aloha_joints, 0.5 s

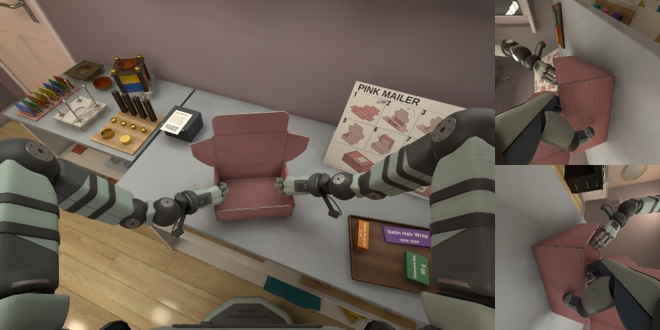R joints 105 22 5 100 -41 6 -129, 508 -130 58, 59 10 -80, -10 99 5, 16, tips 15 26 103, 20 54 105, 4 55 104, -10 56 102. L joints 95 31 20 110 -40 26 -148, 488 103 55, 72 -1 -69, -6 99 -8, 17, tips 18 -25 103, 18 -54 104, 4 -55 104, -10 -56 101. Torso joints 768. Base. Head 0 54. Camera 128 0 710, 58 0 -82, 0 -100 0
[1.661, 0.535, 0.348, 1.928, -0.695, 0.462, -2.585, 0.22, 0.018, -0.025, 0.103, 0.018, -0.054, 0.104, 0.004, -0.055, 0.104, -0.010, -0.056, 0.101, 1.831, 0.379, 0.096, 1.750, -0.714, 0.107, -2.260, 0.20, 0.015, 0.026, 0.103, 0.020, 0.054, 0.105, 0.004, 0.055, 0.104, -0.010, 0.056, 0.102, 0.768, 0.000, 0.000, 0.000, 0.000, 0.949]

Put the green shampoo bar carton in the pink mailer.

[1.921, 0.609, 0.321, 2.136, -0.536, 0.461, -2.413, 0.42, 0.013, -0.016, 0.104, 0.018, -0.063, 0.105, 0.004, -0.062, 0.104, -0.010, -0.062, 0.102, 2.081, 0.398, 0.046, 1.914, -0.638, 0.030, -2.085, 0.42, 0.013, 0.016, 0.105, 0.018, 0.063, 0.105, 0.004, 0.062, 0.105, -0.010, 0.063, 0.102, 0.767, 0.000, 0.000, 0.001, -0.001, 0.949]
